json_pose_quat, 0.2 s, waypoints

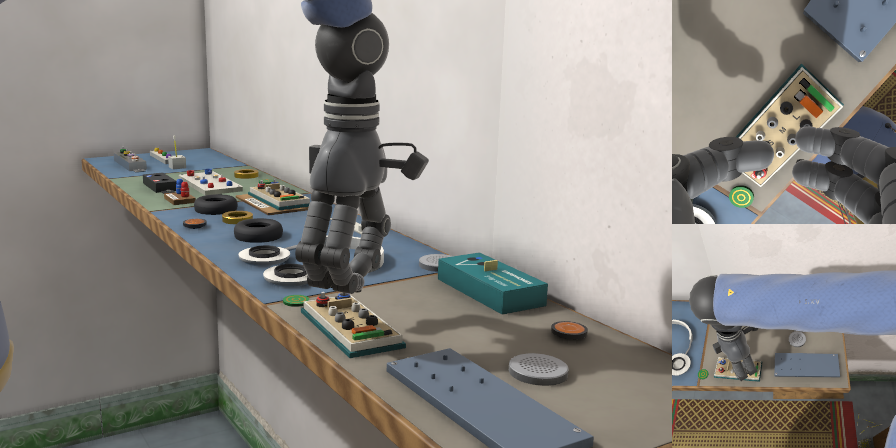R 542 166 60, 0 1 -100, -52 -85 -1, 16, tips 0 -20 159, 15 19 160, -15 18 161. Camera 473 -696 361, 6 96 -26, 100 -6 0
{"arm": {"position": [0.542, 0.166, 0.060], "rotation": [0.005, -0.962, 0.272, 0.002], "gripper": 0.016, "thumb": [0.000, -0.020, 0.159], "index": [0.015, 0.019, 0.160], "middle": [-0.015, 0.018, 0.161]}}

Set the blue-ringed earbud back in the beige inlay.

{"arm": {"position": [0.547, 0.168, 0.063], "rotation": [0.005, -0.896, 0.444, 0.002], "middle": [-0.015, 0.019, 0.160]}}
